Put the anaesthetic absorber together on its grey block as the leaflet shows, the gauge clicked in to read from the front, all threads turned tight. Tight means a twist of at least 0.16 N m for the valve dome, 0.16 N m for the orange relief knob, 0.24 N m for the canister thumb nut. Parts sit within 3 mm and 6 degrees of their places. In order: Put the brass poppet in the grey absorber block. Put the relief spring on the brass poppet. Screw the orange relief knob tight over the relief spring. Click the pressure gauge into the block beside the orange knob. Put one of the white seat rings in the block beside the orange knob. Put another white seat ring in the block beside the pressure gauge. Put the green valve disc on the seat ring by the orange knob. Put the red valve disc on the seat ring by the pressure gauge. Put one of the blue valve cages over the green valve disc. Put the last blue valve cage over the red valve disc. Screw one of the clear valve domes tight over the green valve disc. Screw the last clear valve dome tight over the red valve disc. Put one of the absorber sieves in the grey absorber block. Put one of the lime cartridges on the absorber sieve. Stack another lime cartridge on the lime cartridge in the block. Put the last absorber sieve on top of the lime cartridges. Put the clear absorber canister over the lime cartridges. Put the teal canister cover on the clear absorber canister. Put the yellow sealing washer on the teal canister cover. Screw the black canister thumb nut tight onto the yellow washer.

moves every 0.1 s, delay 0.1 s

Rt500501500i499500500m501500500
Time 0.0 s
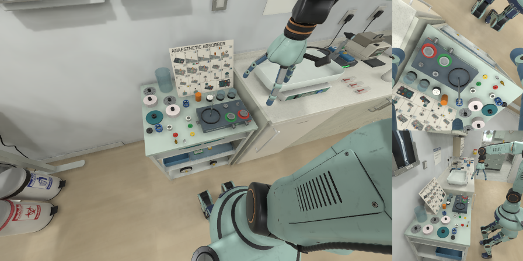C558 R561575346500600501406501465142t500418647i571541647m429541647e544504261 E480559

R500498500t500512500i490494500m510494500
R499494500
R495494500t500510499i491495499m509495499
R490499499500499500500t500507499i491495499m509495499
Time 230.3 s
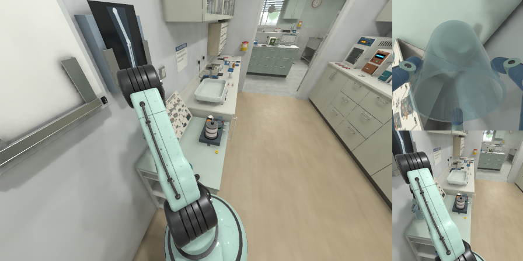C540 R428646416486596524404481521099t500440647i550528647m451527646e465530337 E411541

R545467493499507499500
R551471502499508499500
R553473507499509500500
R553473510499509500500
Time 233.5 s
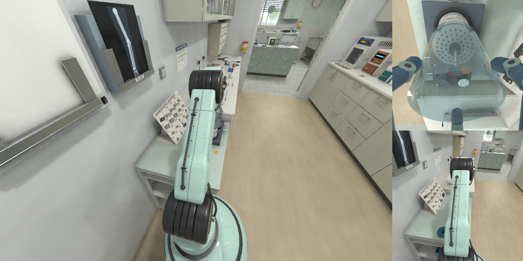C540 R530630451500597525427483566099t500440647i550528647m451527646e508543356 E411541

R500522499
R500521499
R499521500
R499521500
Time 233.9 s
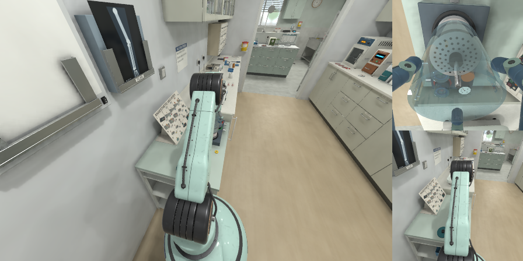C540 R530639451500597525427483566099t500440647i550528647m451527646e509546358 E411541

R500519500
R500516499
R500513499
R500509500
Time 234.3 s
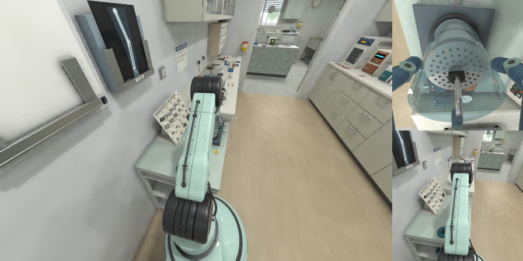C540 R530648451500597525427483566099t500440647i550528647m451527646e509549360 E411541

R500505500
hold
hold
hold
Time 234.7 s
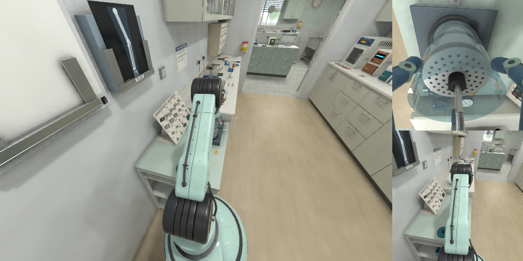C540 R530650451500597525427483566099t500440647i550528647m451527646e509550361 E411541

R500501500
R500503500
R500505500
R500506499
R500507499501500500500
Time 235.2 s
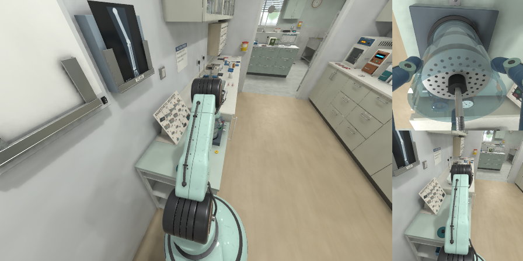C540 R530652451500597525427483566099t500440647i550528647m451527646e509551361 E411541

R500506500
R500503500
hold
hold
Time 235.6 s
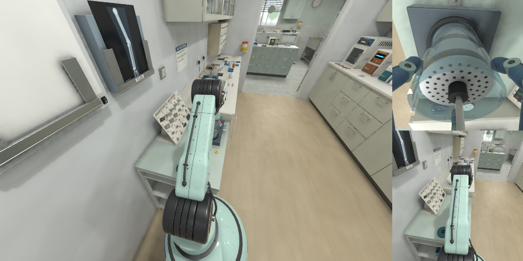C540 R530654451500597526427482566099t500440647i550528647m452527646e509551362 E411541

R500501500t500516500i481488499m519489499
Rt500506502i490494502m509495502
Rt500493503i504502504m493504504
Rt500482501i517511501m485509502
Rt500483499m480512499
Rt500489498i515509497m485509497
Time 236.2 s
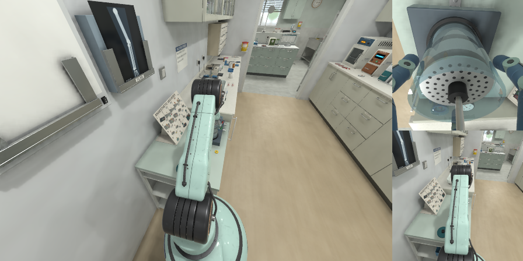C540 R530654451500597526427482566125t500427649i561535650m441534650e510551362 E411541

Rt500494498m492505497
Rt500495498
hold
R500497500t500499500
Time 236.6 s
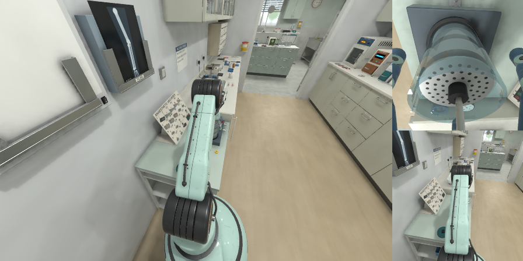C540 R530654451500597526427482566142t500418647i571541647m430540647e510551362 E411541

R500493500t500501500
R500488500
R500484500
R500480500
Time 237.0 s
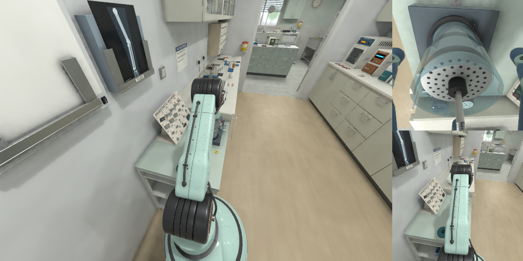C540 R530650451500596526427482566142t500418647i571541647m429541646e509549360 E411541

R500477500
R500476500
R500476500
R500476500t500512500i490494499m511494500
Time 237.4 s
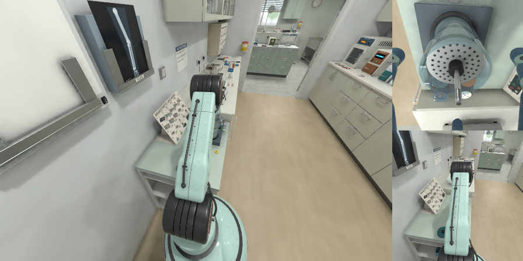C540 R530640451500597526427482566142t500418646i571541647m429541646e509545357 E411541

R499476499
R495481493499500500500t500511500i491495499m510495500
R489491484498500500500t500507500i490495500m509495500
R485498479497500500500t500506500i489494500m510494500
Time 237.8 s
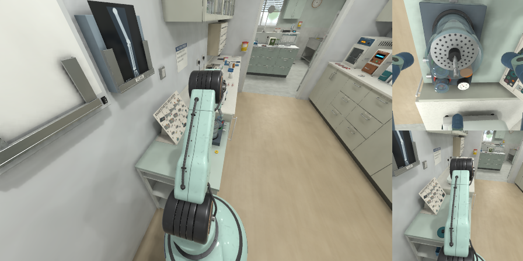C540 R529631449500597525427483566121t500432647i560534646m441534647e507539353 E411541

R484505477497500500500t500505500i489494500m510494500
R484509477497500500500t500506500i490494500m510494500
R484510477497500500500t500507500i490494500m510494500
R484510477t500508500i490494499m510494500
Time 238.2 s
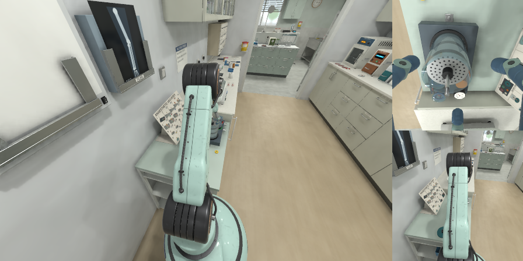C540 R522634439500598522427485567096t500439647i546527647m454527647e502534349 E411541

R485511477497500500500t500509500i490494495m510494495
R485511478497500500500t500509500i490494491m510494491
R485513479497500500500t500509500i488493488m511494487
R485513479t500511494i495497493m508495490
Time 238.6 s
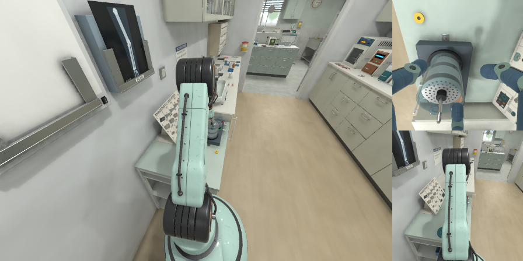C540 R515639428501598518427488567067t500451647i532519640m468519640e499530345 E411541

R485513478497500501500t500512491i497498495m503498495
R485513478t500512488i498499498m502499499
R485514479497500500500t500510494i499499499m503499499
R486514479497500500500t500506501i494497497m507496497
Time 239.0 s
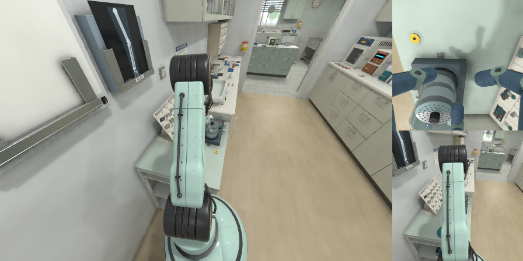C540 R508645419500599515427490568047t500466636i527515633m473515633e496528342 E411541

R486514479498500500500t500498502i499500500m500500499
R486514479498500500500t500500496m498501501
R485515479497500500500t500501495i501500500m498501501
R485515480497500500500t500503498i495497497m504497498
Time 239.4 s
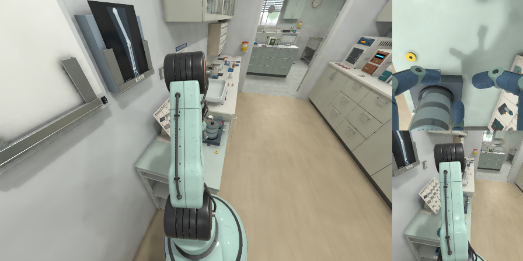C540 R502651409500599512427492568044t500469635i525515633m475514632e492527341 E411541

R486515480t500499500i501500500m499501500
R486515479498500500500t500500499m498501501
R486515478497500500500
R486515479
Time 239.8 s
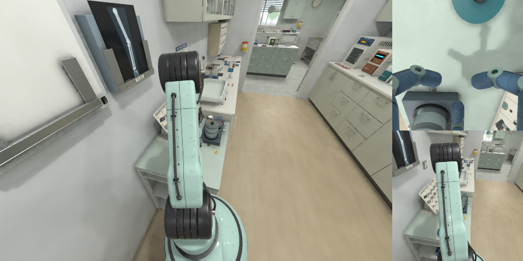C540 R495658400501600508427495568043t500469633i525514632m475514632e489528341 E411541

R486515479498500501500
R485515479497500501500
R486515480497500500500
R486515479
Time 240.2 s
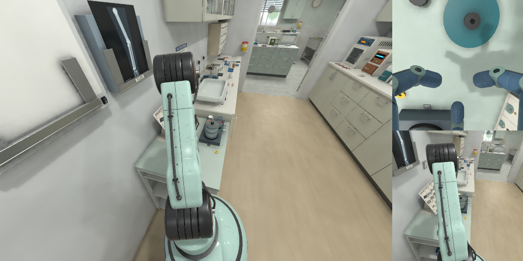C540 R489665391500600505427497568044t500470632i526515632m474515633e485529342 E411541

R486515479498500500500
R486515480497500500500
R486515481
R489515483498500501500
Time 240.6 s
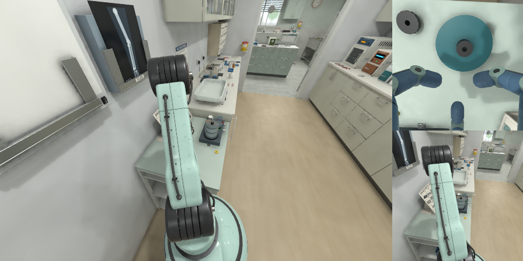C540 R483672382501600502427499569044t500470632i526515632m474515633e481531343 E411541

R492515488
R495514493499500500500
R498512497
R499508499
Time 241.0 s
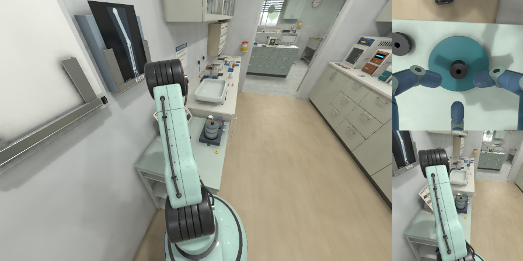C540 R480678377500600500427500568044t500470632i526515632m474515633e478534347 E411541

hold
R500500500
hold
hold
R500506501
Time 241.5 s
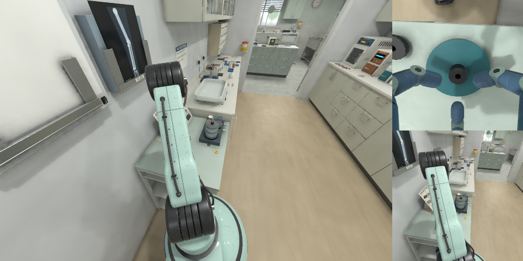C540 R480679377500600500427500568044t500470632i526515632m474515633e478535348 E411541

R500513501
R500517501
R500517501t500505500i496498500m504498500
R500515500t500504499i496498498m504498498
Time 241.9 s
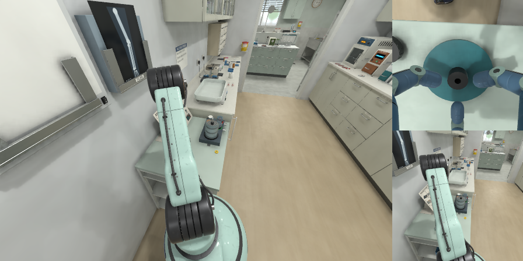C540 R480685377500600500427500568043t500470632i526515632m474515633e477540352 E411541

R500513500t500504500i497498500m503498500
R500508500t500503499i496498498m504498498
Rt500499501i501501501m500500501
Rt500502499i495498498m505497498
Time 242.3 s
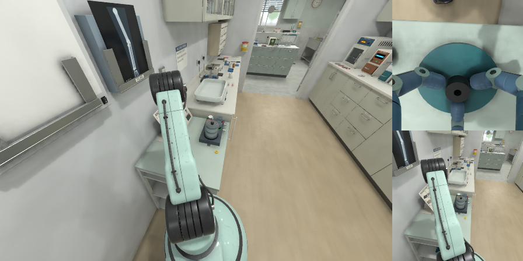C540 R480690377500600500427500568033t500475632i521512631m479512631e477543355 E411541

Rt500503500i497498501m503498501
Rt500504500i497498501m503498501
Rt500503501i497498501m503498501
Rt500503501i501500501m504498501
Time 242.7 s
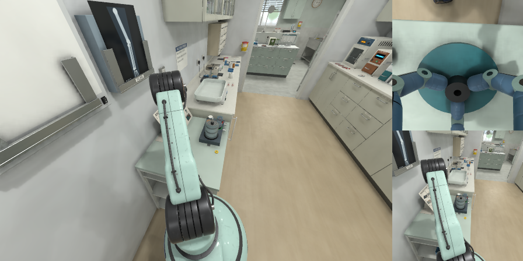C540 R480690377500600500427500568027t500478632i519511632m482510632e477543355 E411541

Rt500500499i498499499m502499499
Rt500503497i493496496m507496495
Rt500507495i488493492m511494492
Rt500506497i491495495m508495495
hold
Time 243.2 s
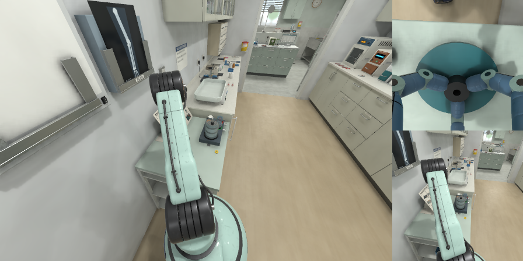C540 R480690377500600500427500568024t500479632i517510632m484509632e477543355 E411541

hold
R501488501i491495495m508495495
R504475505t500506497
R511467517i491495494m509495494
R519464529t500507496i490494493
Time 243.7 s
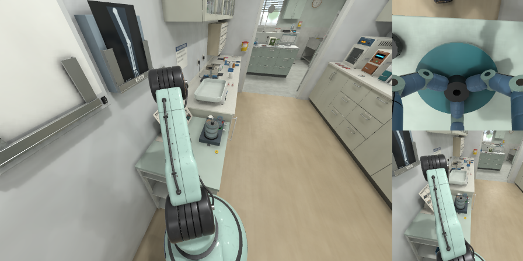C540 R482681381500600500427500568024t500479632i517510632m484509632e480537350 E411541

R525462536t500508496i489493493m511494493
R526463538t500508495i488493492m511494492
R526463538
R526463539
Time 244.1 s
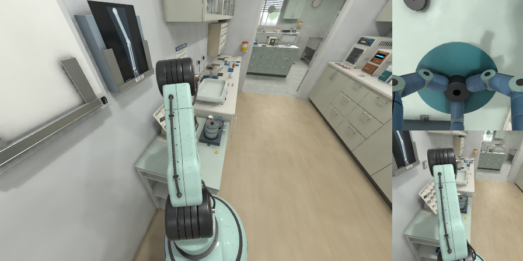C540 R493664397500600500427500568023t500479631i517510632m484509632e488531346 E411541

R526463539500500500500
R525464538
R526464538
R526465538
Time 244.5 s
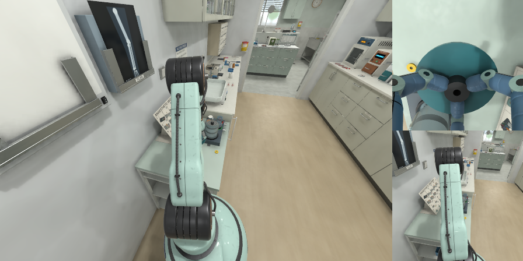C540 R504647414500600499427500568023t500479631i517510632m484509632e495531346 E411541

R527466540
R527468541
R528471542
R529474544
